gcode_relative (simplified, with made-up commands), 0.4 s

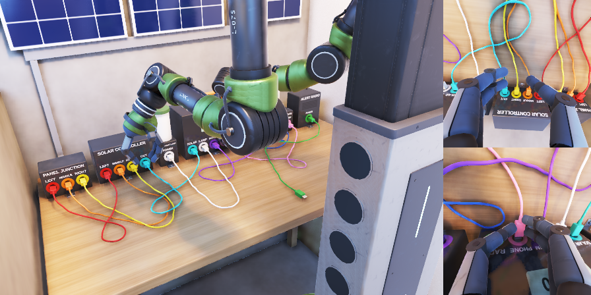R 539 -3 45, 7 21 -98, -20 96 19, 8, tips 0 -9 143, 12 16 147, -12 16 147. L 422 340 130, 17 0 -99, 0 100 0, 30, tips 0 24 146, 12 -23 147, -12 -23 147. Base. Camera -450 539 584, 80 -41 -45, -48 -88 -4

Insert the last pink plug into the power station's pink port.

T1 G91 G1 X1.4 Y0.0 Z-0.4 A0.0 B0.0 C0.0 S0.0
T1 M100 (thumb) 0.0 4.2 -4.2
T1 M100 (index) 0.0 -3.3 -3.0
T1 M100 (middle) 0.0 -3.1 -2.8
T2 G91 G1 X0.0 Y0.0 Z0.0 A0.0 B0.0 C0.0 S30.2
